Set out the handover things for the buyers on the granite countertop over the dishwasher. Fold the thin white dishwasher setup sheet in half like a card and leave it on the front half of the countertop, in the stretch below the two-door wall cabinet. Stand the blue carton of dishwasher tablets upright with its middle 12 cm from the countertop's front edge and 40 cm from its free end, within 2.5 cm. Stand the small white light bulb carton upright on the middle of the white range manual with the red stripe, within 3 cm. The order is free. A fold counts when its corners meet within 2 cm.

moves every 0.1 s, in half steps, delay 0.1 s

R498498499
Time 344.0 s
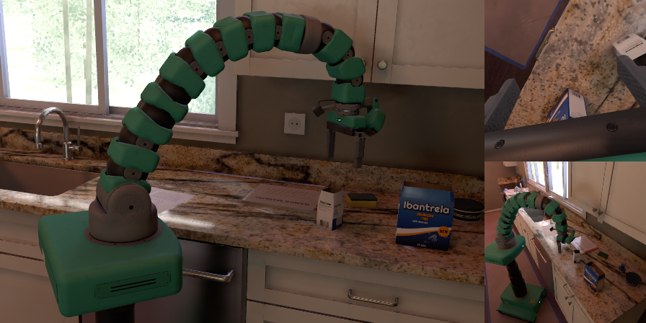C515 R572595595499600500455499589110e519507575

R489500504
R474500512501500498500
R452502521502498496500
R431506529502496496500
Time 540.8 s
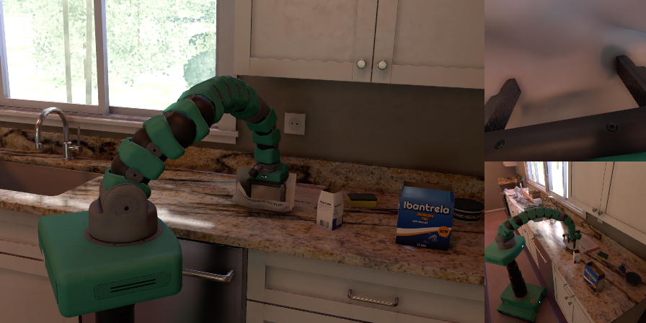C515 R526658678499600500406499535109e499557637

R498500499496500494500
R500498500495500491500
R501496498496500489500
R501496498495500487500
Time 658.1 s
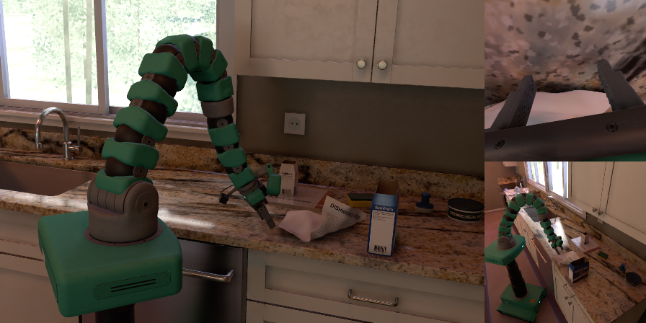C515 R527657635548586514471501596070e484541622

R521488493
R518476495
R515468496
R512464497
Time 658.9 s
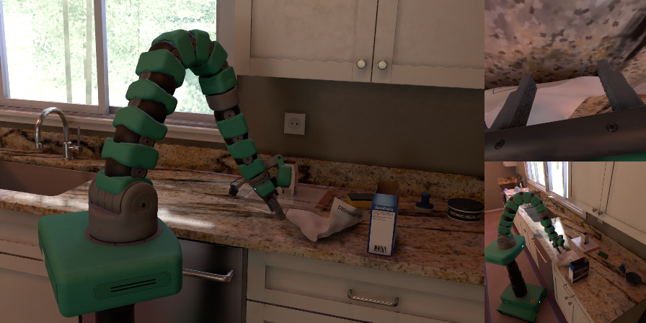C515 R534646634549586514471501596070e482532618

R520466494
R518474495
R510484498
hold
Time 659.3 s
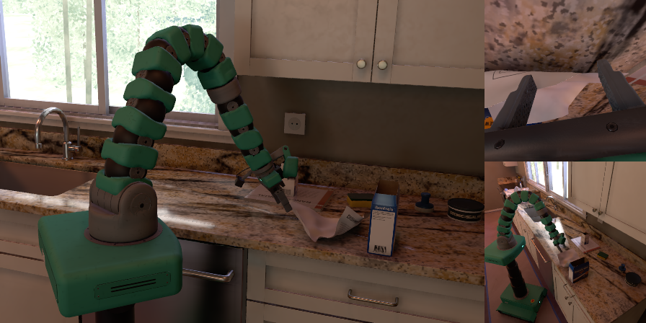C515 R538640633548587514472501596070e481529616

hold
R500498500
hold
hold
R507488499501496498500
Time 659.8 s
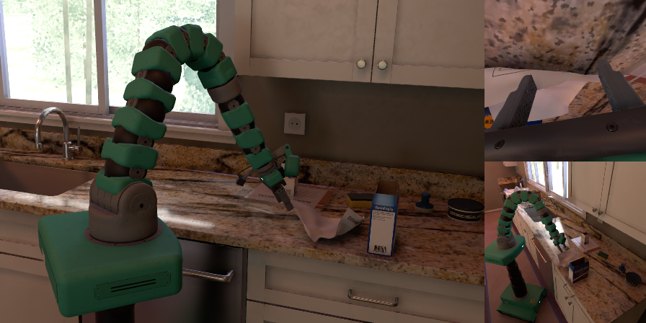C515 R539640633548586514472501596070e481529616

R512478497502492496500
R514478494502492496500
R513482495502490496500
R511488496502490496500
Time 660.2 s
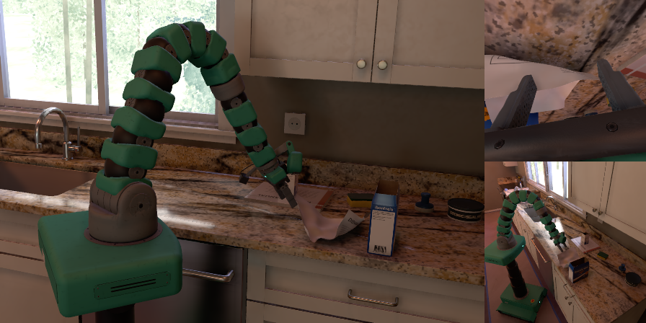C515 R542636632550585518465501594070e485526611

R509490495501490498500
R508490497501492498500
R508490497502492496500
hold
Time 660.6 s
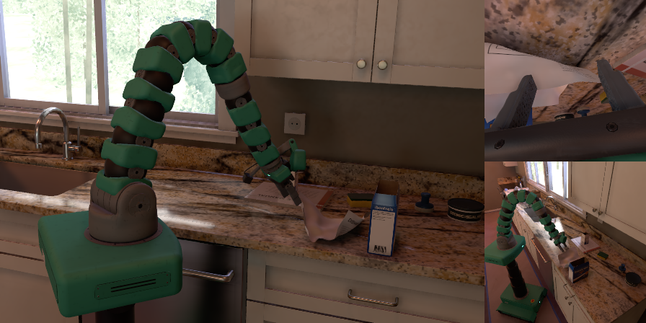C515 R544635632550584522459500591070e489524606

R501496498
hold
hold
hold
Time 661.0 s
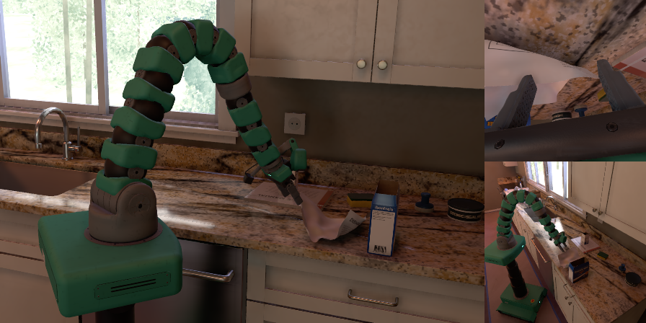C515 R544635632550584523458500591070e489524605

hold
hold
hold
hold
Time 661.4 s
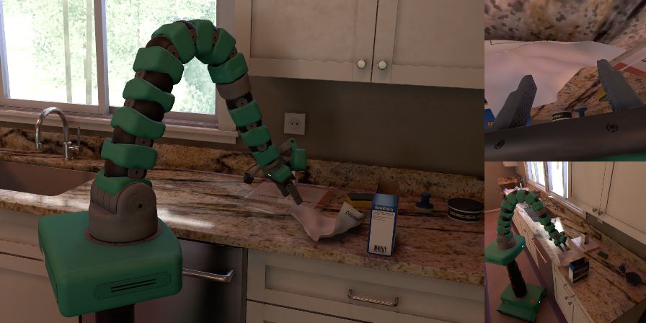C515 R544635632550584522458500591070e489524605

hold
hold
hold
hold
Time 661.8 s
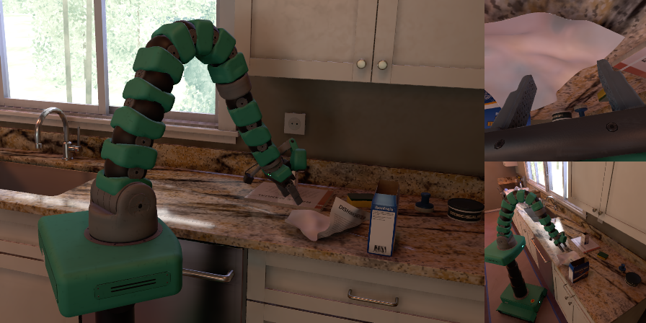C515 R544635632550584522458500591070e489524605

hold
hold
hold
hold
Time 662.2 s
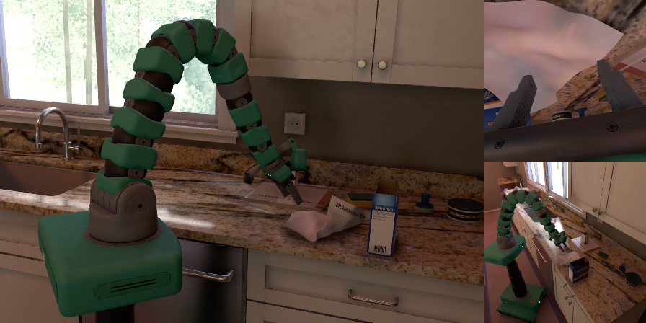C515 R544635632550584522458500591070e489524605

hold
hold
hold
hold
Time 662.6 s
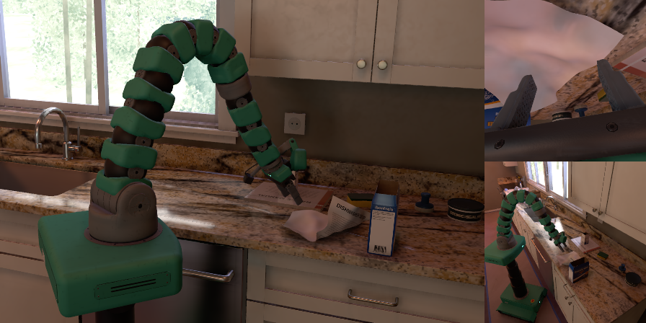C515 R544635632550584522458500591070e489524605

hold
hold
R484508506498502504500
R466518515497506507500
R448532526496510509500
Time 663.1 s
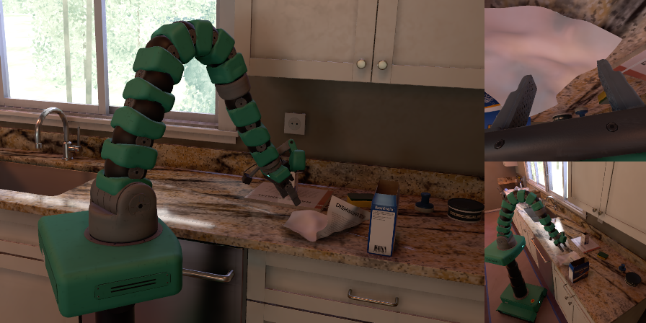C515 R540637633548585520460500592070e486525609

R437542530496514513500
R448554526496512513500
R467560518495510511500
R483558507497506507500
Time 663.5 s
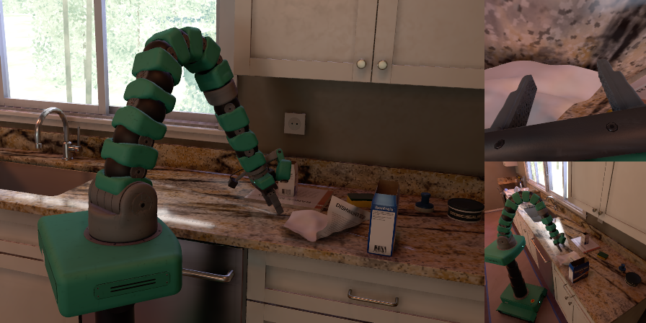C515 R530649638542590513469501595070e478534623

R491548505499504506500
R505534498
R517520497501500503500
R522504491
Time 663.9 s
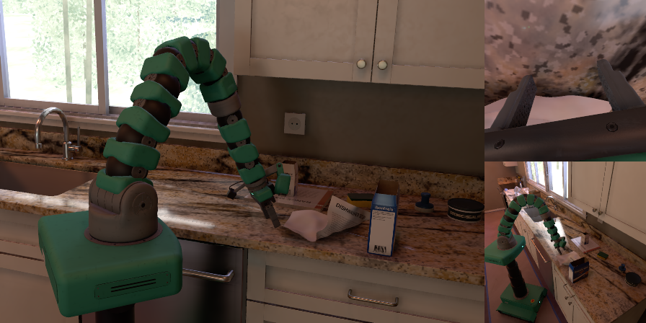C515 R531657638539591511471501596070e484540625

R525496490
R521486493501500498500
R516476494501502494500
R511468496502500492500
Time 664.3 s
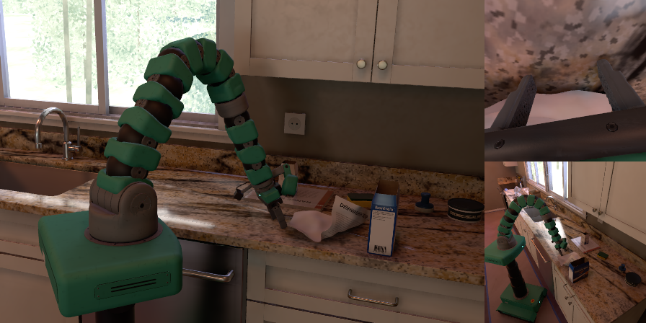C515 R536655637541590512471501596070e486539623

R510468498502500492500
R512468497503500493500
R514468498502500492500
R519470493503500490500
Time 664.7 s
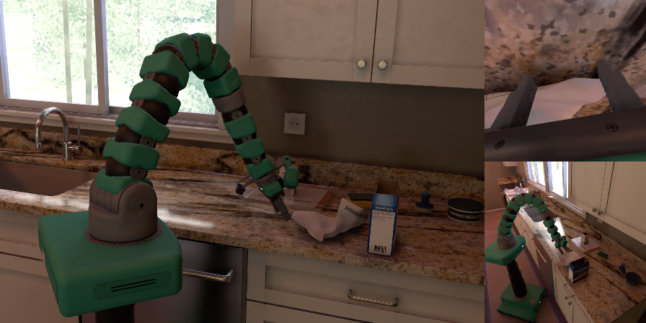C515 R539648636546588513471500596070e484535621

R520474494503498490500
R524476492502496492500
R525478494502494492500
R523482493503492493500
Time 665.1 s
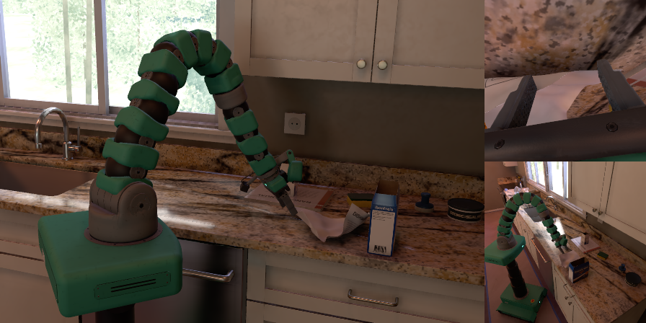C515 R543644635551585516468501595070e487532616

R520486492503490495500
R517490493503490495500
R514490494503490495500e533496463
R514492494502490496500e531496464
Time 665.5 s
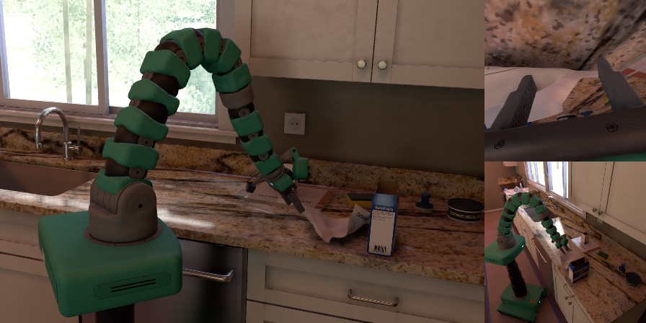C515 R547641634553582522461500592070e494531608

R512492493502490496500e527498466
R512492493502490496500e527502466
R512492493502490496500e525500466
R512494493501490498500e525502466
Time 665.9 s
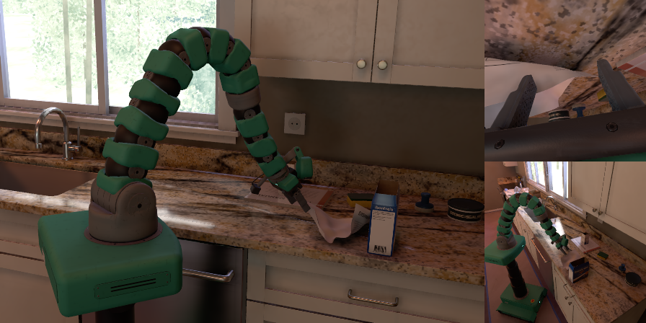C515 R550640633553581527454500589070e499530601

R512494493501490498500e525502466
R511494492501490498500
R511496492501490498500
R511496492501490498500
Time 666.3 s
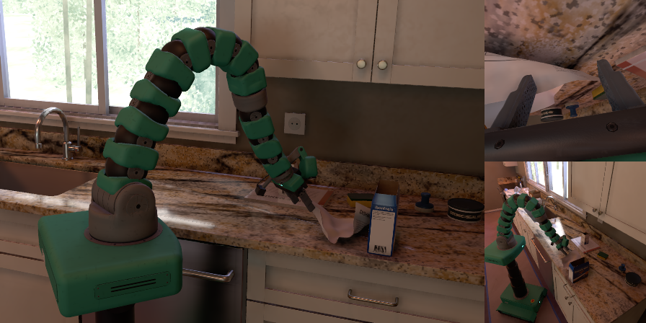C515 R553640631551580531447501585070e504531594

R510494494501490498500
R510494494502490496500
R510496494501490498500
hold
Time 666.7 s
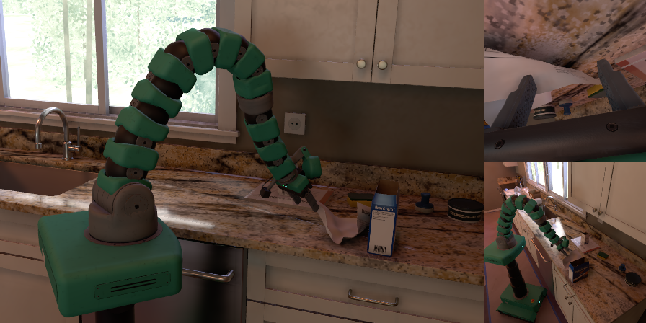C515 R555639630550579536441501581070e508531588

R501496498
hold
hold
hold
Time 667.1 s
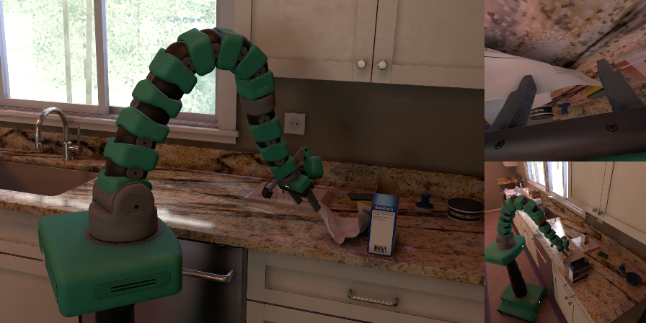C515 R555639630550579536440501580070e509531587

hold
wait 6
R488498503
R473500505499500502500
R466500506
